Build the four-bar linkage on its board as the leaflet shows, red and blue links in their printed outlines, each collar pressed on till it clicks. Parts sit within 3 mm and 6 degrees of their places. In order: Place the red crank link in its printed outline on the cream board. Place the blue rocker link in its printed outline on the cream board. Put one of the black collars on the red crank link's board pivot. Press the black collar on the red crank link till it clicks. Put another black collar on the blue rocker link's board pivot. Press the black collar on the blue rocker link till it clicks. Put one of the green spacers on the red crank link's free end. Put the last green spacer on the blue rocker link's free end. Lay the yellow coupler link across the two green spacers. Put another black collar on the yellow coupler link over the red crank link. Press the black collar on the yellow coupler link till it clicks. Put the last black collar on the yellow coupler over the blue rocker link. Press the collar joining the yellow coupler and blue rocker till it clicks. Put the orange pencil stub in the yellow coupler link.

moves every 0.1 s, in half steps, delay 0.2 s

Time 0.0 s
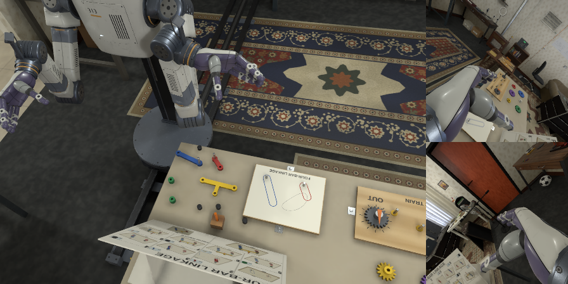C555 R355654388561521423421507439096t515488623i521606624m504606625r487607622l472604602e333718472 L501642386542531415411494455096t515512623i521394624m504394625r487393622l472396602e459709424

hold
R500496500 L500496500
R500484500e500484500 L500484500e500484500
R500466500e500466500 L500466500e500466500
R500452500e500452497 L500452500e500452497
R500446500e500450493 L499446502e499448492
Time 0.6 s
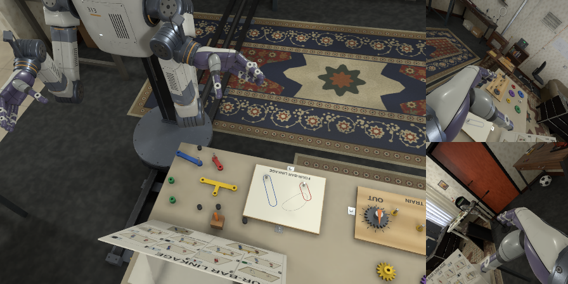C555 R355652388561521423421507439096t515488623i521606624m504606625r487607622l472604602e333717472 L501640386542531415411494455096t515512623i521394624m504394625r487393622l472396602e459708424

R500450500e500452493 L500448500e500450493
R500454500e501454496 L500454500e500454497
R500456500e500456500 L500458500e500458500
R500456500e500456500 L500458500e499458502
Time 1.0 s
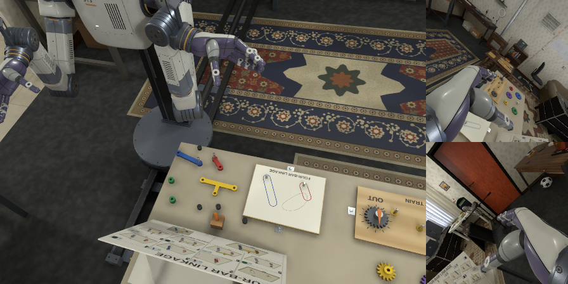C555 R355641388561521423421507439096t515488623i521606624m504606625r487607622l472604602e333707471 L501630386542531415411494455096t515512623i521394624m504394625r487393622l472396602e459697423

R500458500e500458503 L500458500e500458503
R500468500e500464510 L500466500e500466510
R500482500e500476514 L500482500e501480513
hold
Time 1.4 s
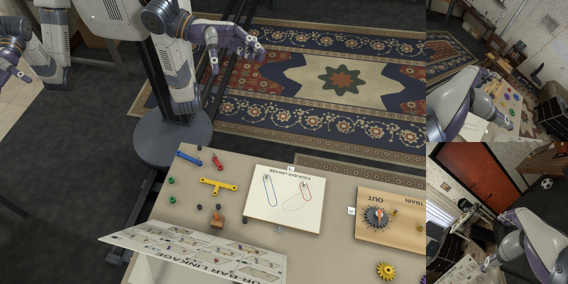C555 R355632388561521423421507439096t515488623i521606624m504606625r487607622l472604602e333698471 L501621386542531415411494455096t515512623i521394624m504394625r487393622l472396602e459688423

hold
hold
hold
hold
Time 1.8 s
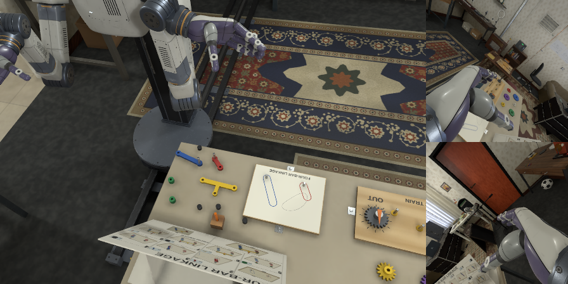C555 R355631388561521423421507439096t515488623i521606624m504606625r487607622l472604602e333696473 L501620386541531415411494455096t515512623i521394624m504394625r487393622l472396602e459686425

B501500502
B504500511
B510500527
B517500543
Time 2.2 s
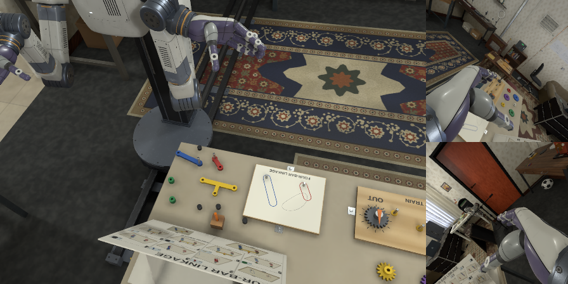C555 R356631388561521424421507439096t515488623i521606624m504606625r487607622l472604602e333695472 L502619387542531415411494454096t515512623i521394624m504394625r487393622l472396602e459686424

B523499556
B526498564
B527497568
B527496567
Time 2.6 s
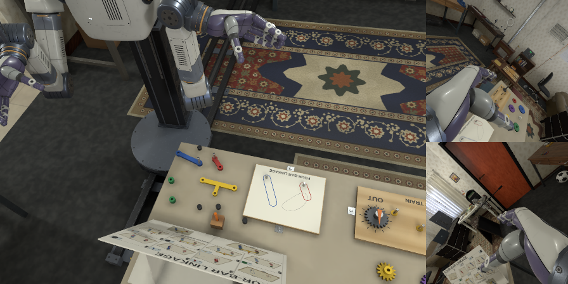C555 R372631374571521433430507429096t515488623i521606624m504606625r487607622l472604602e337695458 L517620393553531421419494442096t515512623i521394624m504394625r487393622l472396602e467686425

B524495560
B519495550
B514496538
B507497521
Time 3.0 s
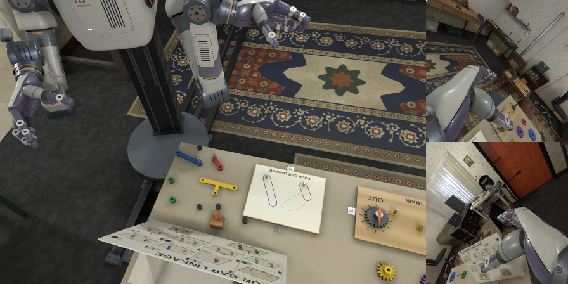C555 R395631360583521448445507417096t515488623i521606624m504606625r487607622l472604602e345695434 L534620406567532433431494428096t515512623i521394624m504394625r487393622l472396602e480686428

hold
hold
hold
hold
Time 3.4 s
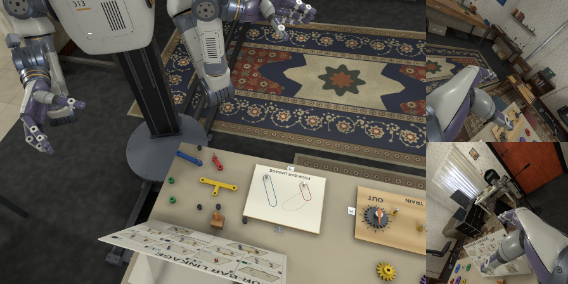C555 R402631357585521452450507414096t515488623i521606624m504606625r487607622l472604602e349695426 L537620411571531437435494424096t515512623i521394624m504394625r487393622l472396602e484686430

hold
hold
hold
hold
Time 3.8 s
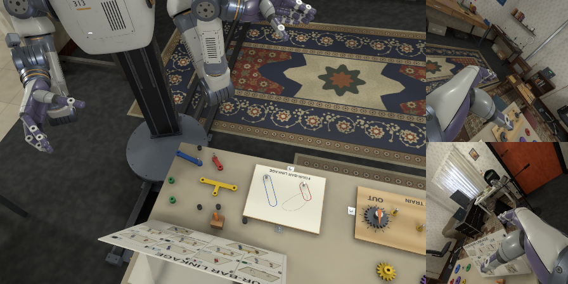C555 R402631357585521452450507414096t515488623i521606624m504606625r487607622l472604602e349695427 L537620411571531437435494424096t515512623i521394624m504394625r487393622l472396602e483686430

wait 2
Lr500501500
Li501500500m501500500r500518501l500505503
Li502500500r501547490l503533506
Li502500500m502500500r502562461l507560489
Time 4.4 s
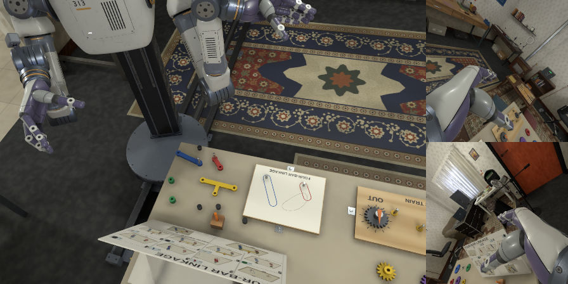C555 R402631357585521452450507414096t515488623i521606624m504606625r487607622l472604602e349695427 L537620411571531437435494424096t515512623i521394624m504394625r487394622l472396602e483686430

Lr502544450l507557460
Lr502517458l502529455
Lr501502480
Ll500499489
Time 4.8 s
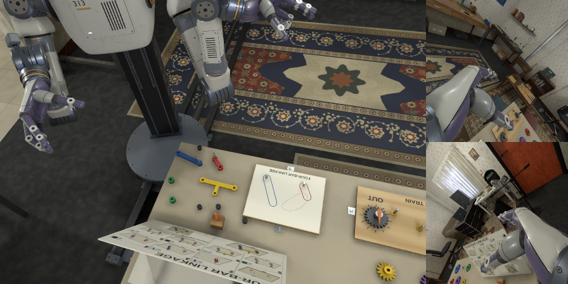C555 R402631357585521452450507414096t515488623i521606624m504606625r487607622l472604602e349695427 L537620411571531437435494424096t515512623i523394624m506394625r489459579l478462580e483686430

Lt500496501i501506501m500505500l501500495
L496508499t500488501i500515501m500512500r500500499l501500497e486508502
L492516497i500514501m500512500e473514503
L492512497t500487500i500511500m500512500e478512504
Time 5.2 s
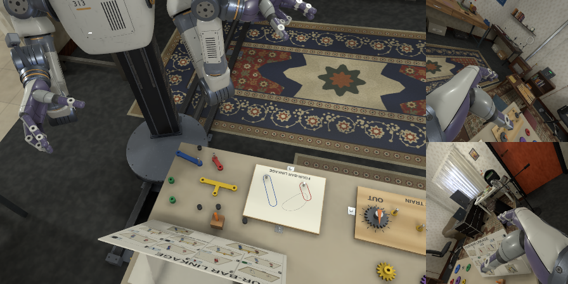C555 R402631357585521452450507414096t515488623i521606624m504606625r487607622l472604602e349695427 L537620411571531437435494424096t515510624i524399625m506397625r490460567l478461560e483686430

Lt500488500i500511500m500512500
L500500500t500487500i500511500m500512500
Lt500487500i500511500m500512500
Lt500489500i500512500m500512500
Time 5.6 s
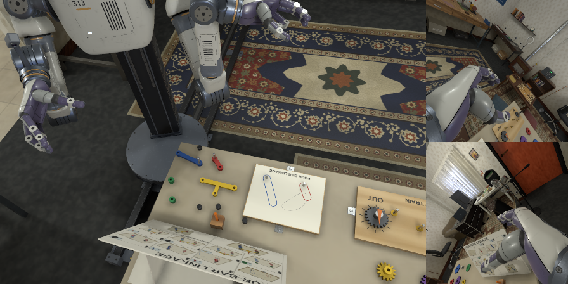C555 R402631357585521452450507414096t515488623i521606624m504606625r487607622l472604602e349695427 L536622411571531437435494424064t515493624i523416626m506413625r490460566l479461560e480688431

Lt500490500i500511500m500512500
Lt500491500i500506500m500505500
L499500492504504498500t500498500i500504500m500505500
L498498482511510495500t500497500m500503500
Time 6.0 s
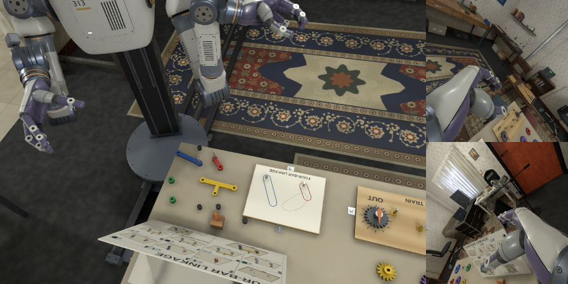C555 R402631357585521452450507414096t515488623i521606624m504606625r487607622l472604602e349695427 L536622411571531437435494424035t515480624i523430626m506428625r490460566l479461560e480688431

L496496468517518493500t500497499i500503499m500503499
L493496455524526490500t501483496i499508497m500507497r500500498l500500498e519502511
L487498442532532486500t500494499i500503499m500503499r500500499l500500499e526504516
L483502431538538481500t501488497i500505499m500506498r500500497l500500498e528504520
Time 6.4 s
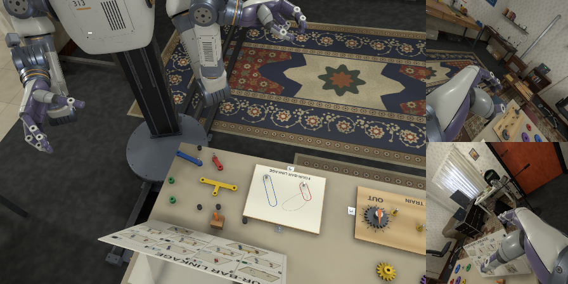C555 R402631357585521452450507414096t515488623i521606624m504606625r487607622l472604602e349695427 L535621406566535434429503430027t515475624i523434625m506432625r490460566l479461559e480688431

L475506421545544478500t499508502i501495502m500497502r500500501l500500501e531504522
L467514412552550476500e534502524
L459526409557556472500e539502528
L450538408562560468500i500498500e541502532
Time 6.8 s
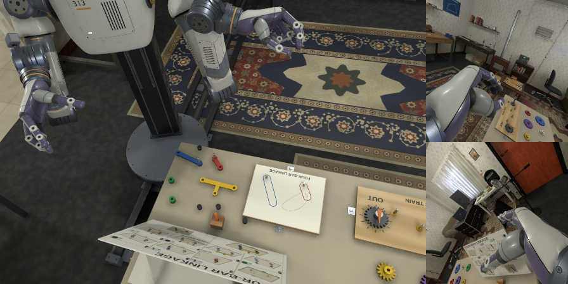C555 R402631357585521452450507414096t515488623i521606624m504606625r487607622l472604602e349695427 L531622391553547429415530457017t515468623i524436625m506435624r490460565l478461558e486689435

L442552409564566465500e543500536
L434568413568570463500e545498537
L429582424570572461500e546496538
L428596436571576460500e547492541
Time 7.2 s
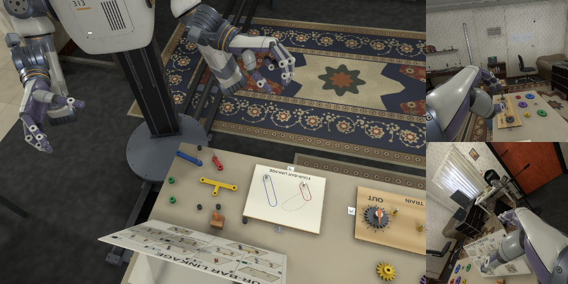C555 R402631357585521452450507414096t515488623i521606624m504606625r487607622l472604602e349695427 L520632373536567436419557514027t515474624i524432625m506433625r490460566l478461559e494689441

L431608453568576463500e547490544
L435616471565578468500
L438620487563580471500
L443618504556580476500
